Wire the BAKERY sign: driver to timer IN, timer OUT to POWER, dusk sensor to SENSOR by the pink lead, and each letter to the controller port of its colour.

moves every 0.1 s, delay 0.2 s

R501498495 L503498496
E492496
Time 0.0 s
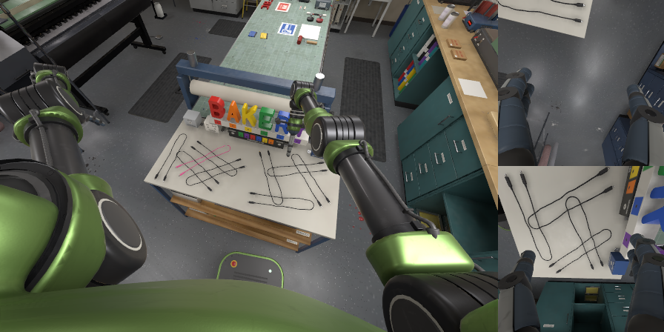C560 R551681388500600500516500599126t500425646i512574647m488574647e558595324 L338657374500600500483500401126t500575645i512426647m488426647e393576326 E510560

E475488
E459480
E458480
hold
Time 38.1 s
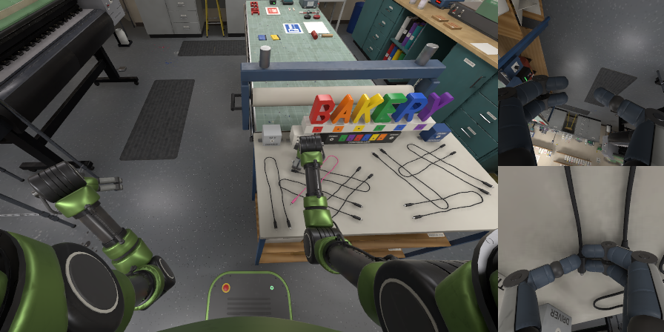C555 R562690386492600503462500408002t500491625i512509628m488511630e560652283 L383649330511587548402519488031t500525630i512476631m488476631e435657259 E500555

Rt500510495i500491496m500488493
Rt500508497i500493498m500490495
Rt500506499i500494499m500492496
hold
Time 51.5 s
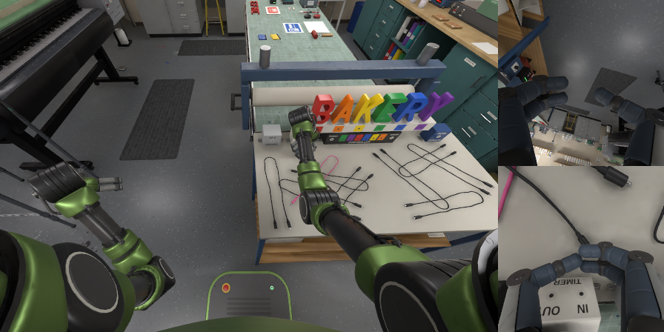C555 R565681395493600501402493482002t500489627i512509629m488508629e556637306 L383649329511587548402519488031t500525630i512476631m488476631e435657259 E500555

R502502490506465498500
R502502492505471499500
R501501495504481499500
hold
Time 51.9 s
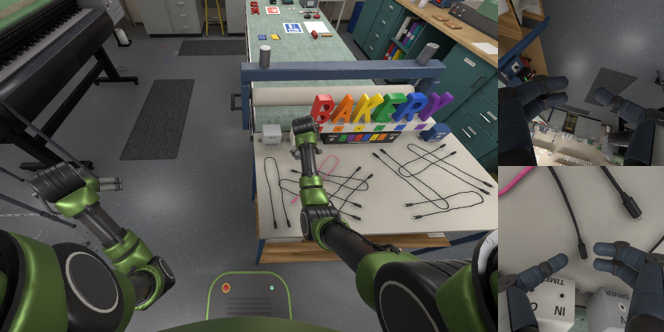C555 R566682392494600504417497444031t500475629i512523630m488523631e558645296 L383649329511587548402519488031t500525630i512476631m488476631e435657259 E500555

hold
hold
hold
R498508504500504500500t500501500i500499500m500498500
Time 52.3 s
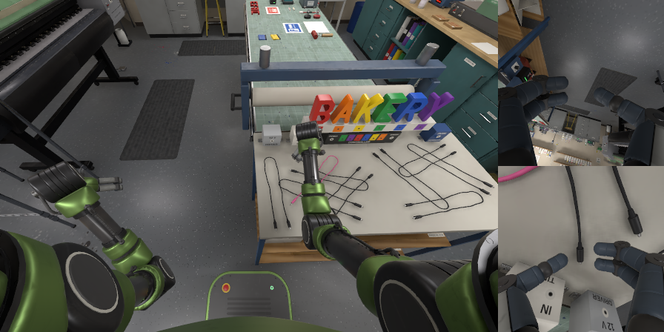C555 R566682391494600506427500431032t500475629i512524630m488524631e558647291 L383649329511587548402519488031t500525630i512476631m488476631e435657259 E500555

R495515508499508500500t500505500i500495500m500495500
R494520508499508500500
R496519505t500505500i500495500m500496500
R498515501t500503499i500498499m500498499
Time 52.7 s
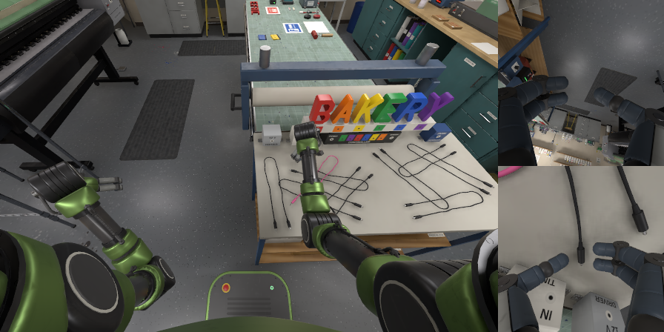C555 R565685393494600506424500435027t500477629i512521630m488521631e558647292 L383649330511587548402519488031t500525630i512476631m488476631e435657259 E500555

R500511499t500501500i500499500m500498500
R500508498t500503498i500498499m500497499
R500507497t500500501i500500501m500499501
R500507497
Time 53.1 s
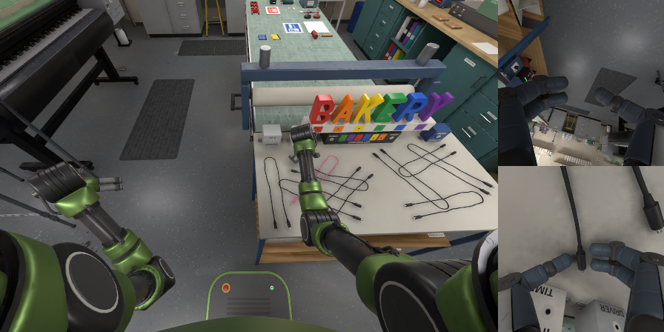C555 R564690394495600506422500437020t500481629i512518630m488518630e557646293 L383649329511587548402519488031t500525630i512476631m488476631e435657259 E500555

R500508497
hold
Rt500498502
Rt500498503
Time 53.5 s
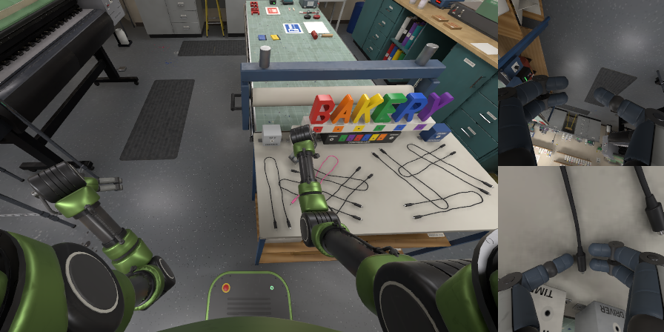C555 R564690394495600507422500437018t500482628i512517630m488518631e558646294 L383649330511587548402519488031t500525630i512476631m488476631e435657259 E500555

Ri500501502
hold
Rt500497504
hold
Rt500496504i500502502
R500509497t500502502i500497501m500495499
Rt500504502i500496501
Rt500504501m500495500
R500509496t500504501i500495500m500495500
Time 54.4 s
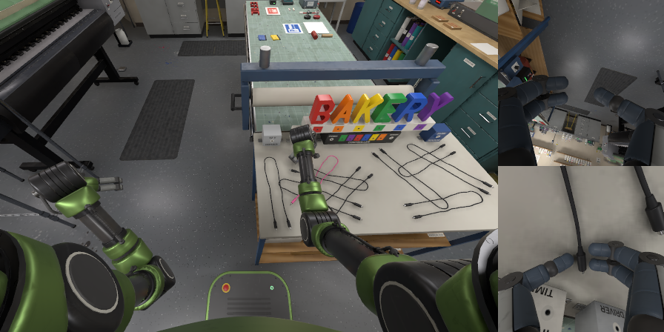C555 R565690394495600507422501437016t500483629i512517630m488516631e557646294 L383649330511587548402519488031t500525630i512476631m488476631e435657260 E500555

Rt500503501m500495500
Rt500498502i500496501m500500499
Ri500496501m500501500
Rt500506497i500496498m500493496
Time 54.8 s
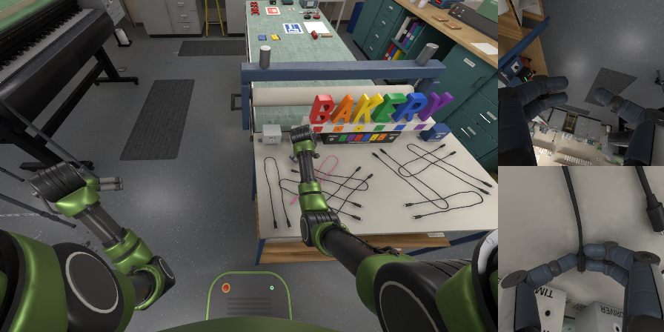C555 R565690394495600507422501437007t500488628i512511630m488512631e558646294 L383649330511587548402519488031t500525630i512476631m488476631e435657259 E500555

Rt500515491i500491495m500486493
Rt500521484i500487491m500482489
Rt500518486i500486492
Rt500517488
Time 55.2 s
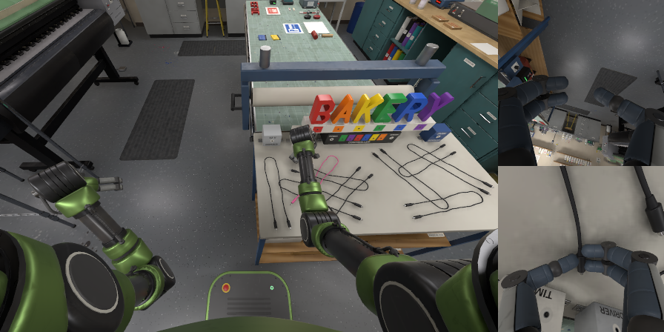C555 R564690394495600507422500437003t500489626i512509628m488510630e558646294 L383649330511587548402519488031t500525630i512476631m488476631e435657259 E500555

Rt500515490i500487493m500484490
Rt500513493i500489495m500485492
Rt500511494i500491496m500487493
Rt500509496i500493497m500489494
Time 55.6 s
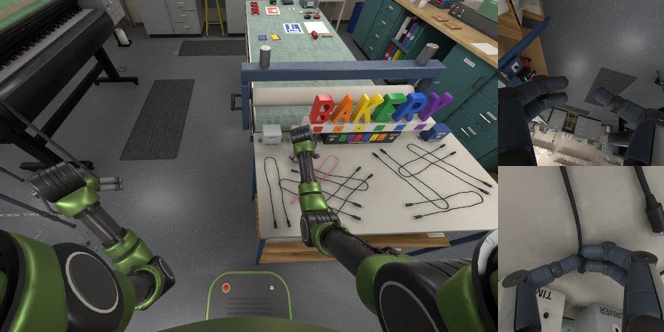C555 R564690394495600507422500437002t500491624i512509628m488511630e558646294 L383649330511587548402519488031t500525630i512476631m488476631e435657259 E500555

Rt500507497i500494498m500491495
Rt500505499i500496499m500493497
hold
hold
R501500500500500500500
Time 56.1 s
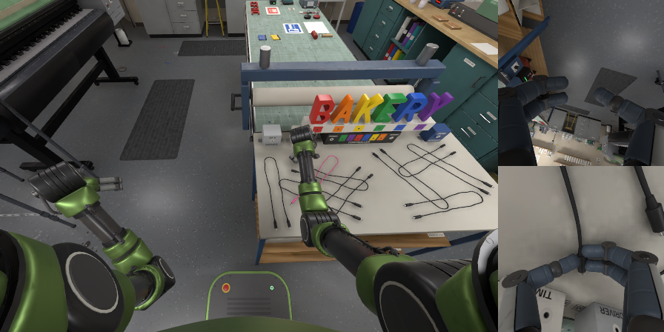C555 R564690394495600507422500437003t500490626i512509628m488511630e558646294 L383649330511587548402519488031t500525630i512476631m488476631e435657259 E500555

Rt500507497i500495499m500491496
hold
Rt500508495i500493497m500490495
Rt500509495
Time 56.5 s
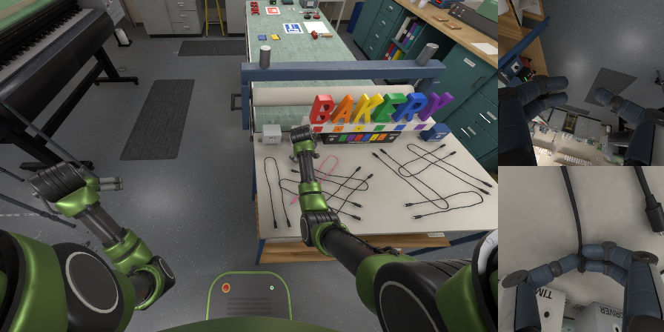C555 R564690394495600507422500437004t500489626i512510629m488511630e558646294 L383649330511587548402519488031t500525630i512476631m488476631e435657259 E500555

R501499499
Ri500492496m500489494
hold
Rt500507497i500494498m500491496
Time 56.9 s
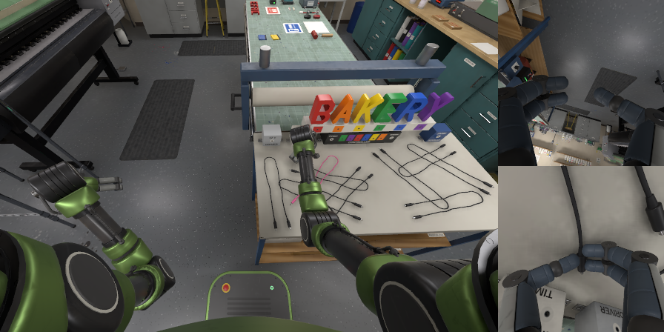C555 R564690394495600507422500437003t500490626i512510629m488511630e557646293 L383649330511587548402519488031t500525630i512476631m488476631e435657259 E500555

R500500499t500505498i500496498m500493497
Rt500503499i500498499m500495497
Rt500498501i500502500m500501499
Rt500494502i500505501m500505500
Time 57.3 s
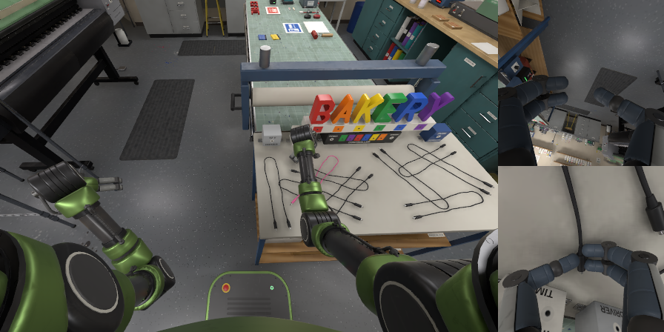C555 R564690394495600507422500437004t500489627i512510629m488511631e557646293 L383649329511587548402519488031t500525630i512476631m488476631e435657259 E500555

Rt500494502i500506501m500505500
Rt500494502m500505500
Rt500501502i500498501m500496500
Rt500503502i500496501
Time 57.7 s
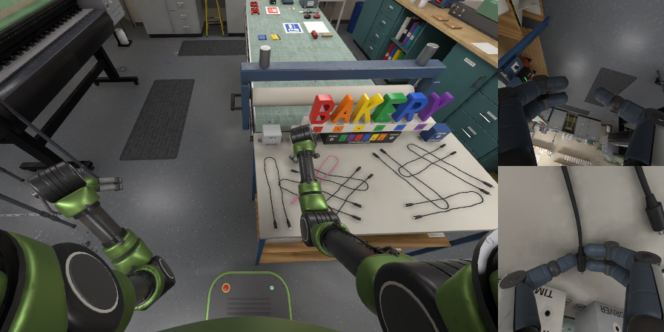C555 R564690394495600507422500437011t500486628i512513630m488514631e557646293 L383649330511587548402519488031t500525630i512476631m488476631e435657259 E500555

Rt500504501
Rt500504501i500495500m500495500
Rt500499500i500495500m500500499
Rt500503498i500497498m500497498
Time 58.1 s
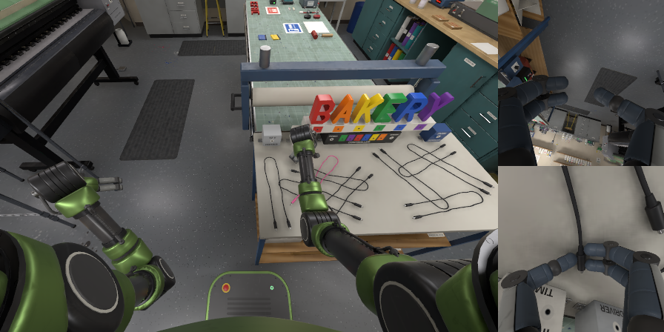C555 R564690394495600507422500437008t500487629i512512631m488512631e557646293 L383649330511587548402519488031t500525630i512476631m488476631e435657259 E500555

Rt500512492i500492494m500491494
Rt500519486i500487491m500485491
Rt500521483i500484489m500483489
Rt500519485
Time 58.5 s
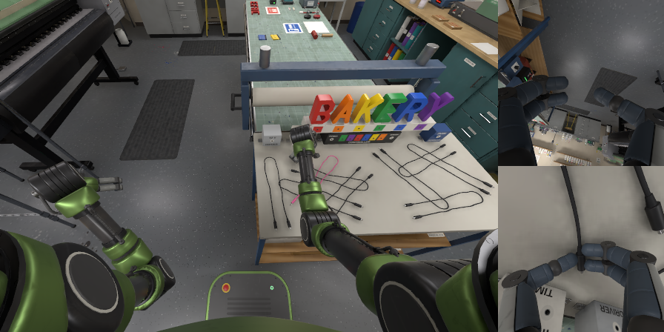C555 R564690394495600507422500437005t500488628i512509630m488510630e557646293 L383649330511587548402519488031t500525630i512476631m488476631e435657259 E500555

Rt500516488i500485490m500484490
Rt500515490i500485491
Rt500515489
hold
Rt500513491i500487492m500485491
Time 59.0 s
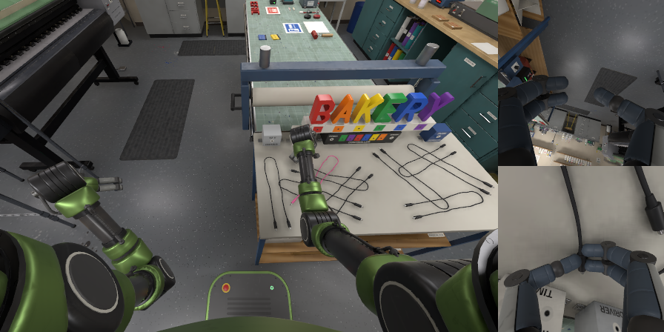C555 R564690394495600507422500437001t500492625i512509630m488511630e557646293 L383649330511587548402519488031t500525630i512476631m488476631e435657259 E500555

Rt500511493i500489493m500487493
Rt500509496i500491495m500489495
Rt500507497i500493496m500491496
Rt500504498i500494497m500493496
Rt500503499i500495498m500494497
Rt500501500i500497498m500496497
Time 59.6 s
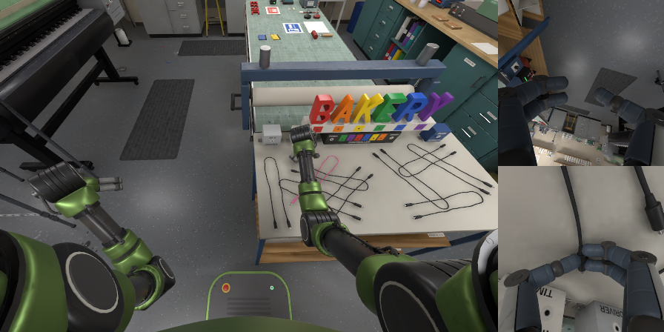C555 R564690394495600507422500437002t500491626i512510630m488511631e557646293 L383649330511587548402519488031t500525630i512476631m488476631e435657259 E500555

Rt500497502i500502500m500501499
Rt500494502i500506500m500505499
Rt500494502m500505500
Rt500494502i500505501m500505501
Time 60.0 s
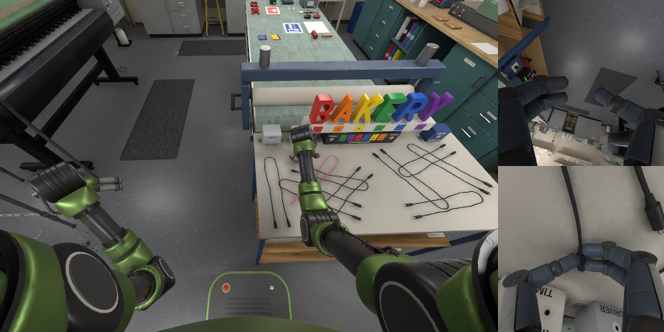C555 R564690394495600507422500437005t500489627i512510630m488511630e557646293 L383649330511587548402519488031t500525630i512476631m488476631e435657259 E500555

Rt500501502i500498501m500497501
Rt500503502i500496501
Rm500495500
Rt500504501i500495500m500495500
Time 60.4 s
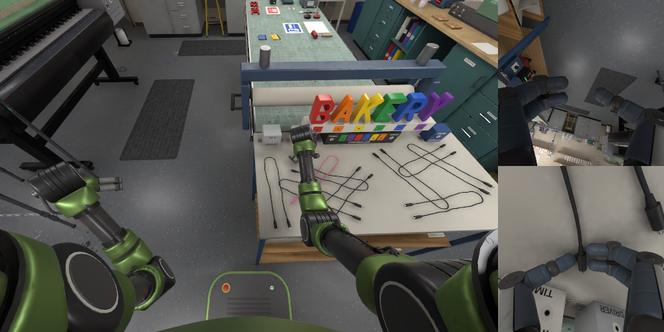C555 R564690394495600507422500437013t500485628i512515630m488516631e557646293 L383649330511587548402519488031t500525630i512476631m488476631e435657259 E500555

Rt500499500i500495499m500500499
Rt500503498i500497498m500497498
Rt500512491i500492494m500491494
Rt500520485i500487491m500484491
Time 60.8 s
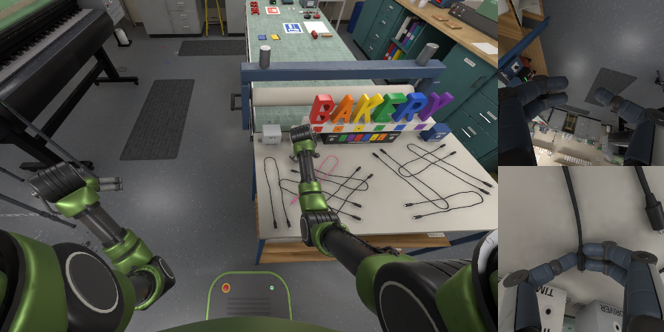C555 R564689394495600507422500437006t500488630i512510631m488512631e557646294 L383649330511587548402519488031t500525630i512476631m488476631e435657259 E500555

Rt500521483i500484489m500483489
Rt500518487i500485491m500484491
Rt500514491i500487492m500485491
hold
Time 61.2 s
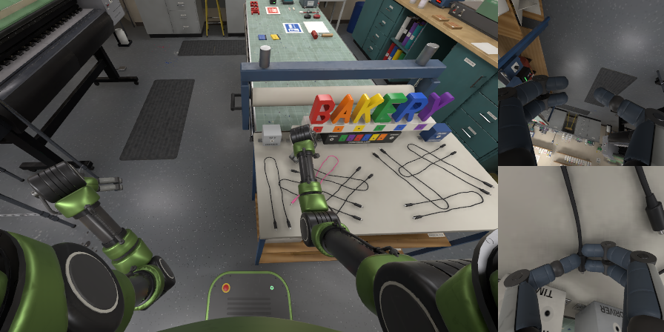C555 R564690394495600507422500437001t500492625i512509630m488511630e557646293 L383649330511587548402519488031t500525630i512476631m488476631e435657259 E500555

Rt500513492m500486492
Rt500511494i500489494m500488493
Rt500509495i500491495m500490494
Rt500506497i500493496m500492495
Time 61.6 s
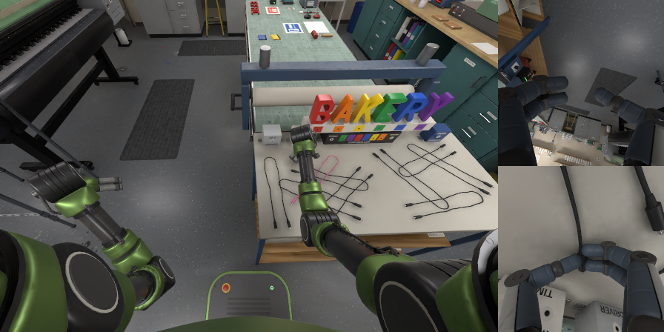C555 R564690394495600507422500437001t500492625i512509630m488511630e557646293 L383649330511587548402519488031t500525630i512476631m488476631e435657259 E500555

Rt500504499i500495497m500494497
Rt500502500i500497498m500496498
Rt500500501i500498499m500497499
hold
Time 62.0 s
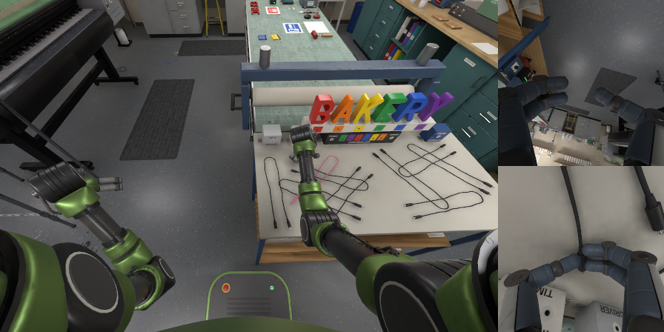C555 R564690394495600507422500437003t500491626i512510630m488511630e557646293 L383649330511587548402519488031t500525630i512476631m488476631e435657259 E500555

R501503498
R500506497
hold
hold
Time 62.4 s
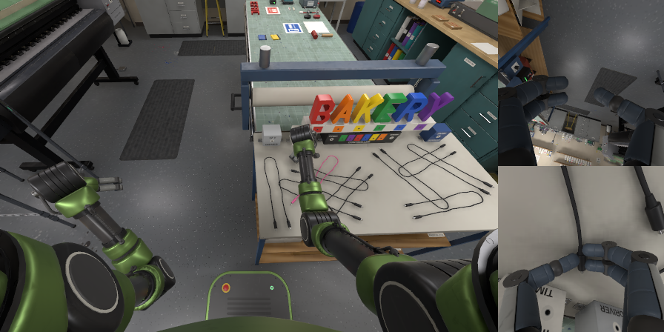C555 R564690394495600507422500437005t500489628i512510630m488511631e557646293 L383649330511587548402519488031t500525630i512476631m488476631e435657259 E500555

hold
R501504498
R501503498
hold
hold
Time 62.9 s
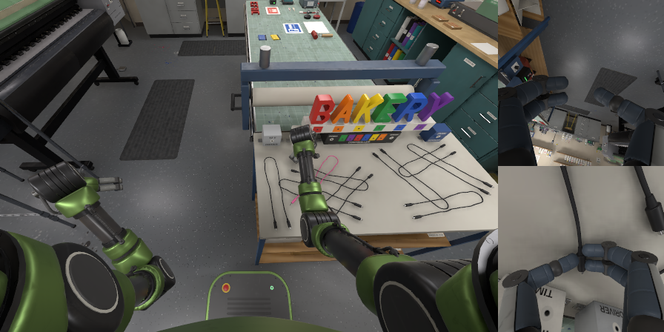C555 R564690394495600507422500437005t500489627i512510630m488511630e557646293 L383649330511587548402519488031t500525630i512476631m488476631e435657259 E500555

R501501498
R501500499
hold
R500500499
hold
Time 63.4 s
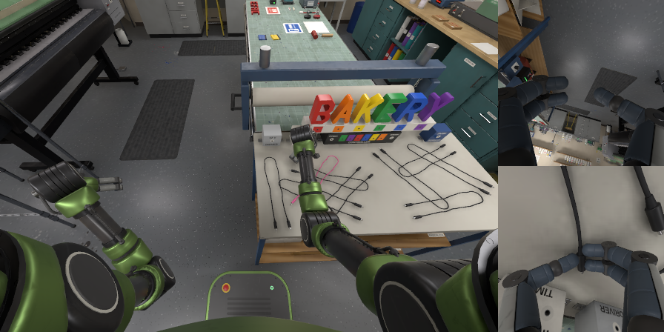C555 R564690394495600507422500437005t500489628i512510630m488511630e557646293 L383649330511587548402519488031t500525630i512476631m488476631e435657259 E500555

hold
R501499499
R501498499
hold
